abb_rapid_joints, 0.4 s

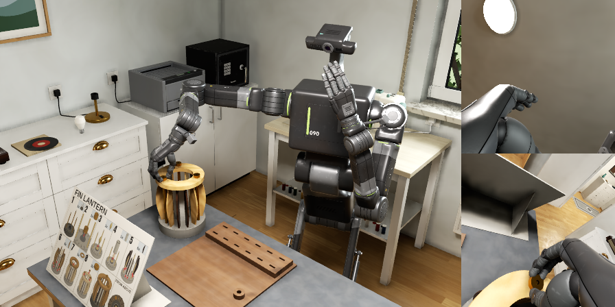R joints 107 85 -106 112 56 -80 78, 420 -492 1078, 1 1 -100, 68 -73 0, 14, tips 10 33 123, 24 59 124, 6 64 125, -10 43 56, -22 42 51. L joints 29 -2 -18 136 -60 25 -168, 221 38 1453, -58 -62 53, -64 -4 -76, 96, tips 15 12 123, 21 -106 124, 4 -106 125, -13 -107 122, -28 -104 102. Torso joints 381. Base. Camera 1668 295 1885, -83 -35 -44, -39 92 0
T_ROB_R: MoveAbsJ [106.9,84.8,-105.9,112.4,55.8,-80.5,77.5], vmax, fine, tool0;
T_ROB_R: g_MoveTo 14.1;
T_ROB_R: Set_thumb [10.3,32.7,123.0];
T_ROB_R: Set_index [23.9,59.3,123.9];
T_ROB_R: Set_middle [6.1,64.3,124.7];
T_ROB_R: Set_ring [-10.0,43.1,55.8];
T_ROB_R: Set_little [-22.0,41.9,50.6];
T_ROB_L: MoveAbsJ [28.6,-1.8,-17.9,135.7,-60.3,24.7,-167.8], vmax, fine, tool0;
T_ROB_L: g_MoveTo 96.0;
T_ROB_L: Set_thumb [15.1,12.0,123.1];
T_ROB_L: Set_index [21.1,-105.7,124.2];
T_ROB_L: Set_middle [4.0,-106.2,125.3];
T_ROB_L: Set_ring [-12.5,-106.9,121.5];
T_ROB_L: Set_little [-28.1,-104.4,102.2];
Set_torso [381.1];
Set_base [0.0,0.0,0.0];

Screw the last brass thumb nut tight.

T_ROB_R: MoveAbsJ [108.6,80.4,-108.7,110.6,55.5,-89.0,91.3], vmax, fine, tool0;
T_ROB_R: g_MoveTo 0.0;
T_ROB_R: Set_thumb [26.0,59.5,112.1];
T_ROB_R: Set_index [21.3,51.5,120.8];
T_ROB_R: Set_middle [5.7,49.3,117.7];
T_ROB_R: Set_ring [-10.1,43.4,55.7];
T_ROB_R: Set_little [-21.6,41.9,50.5];
T_ROB_L: MoveAbsJ [28.5,-1.8,-17.9,135.7,-60.2,24.8,-167.9], vmax, fine, tool0;
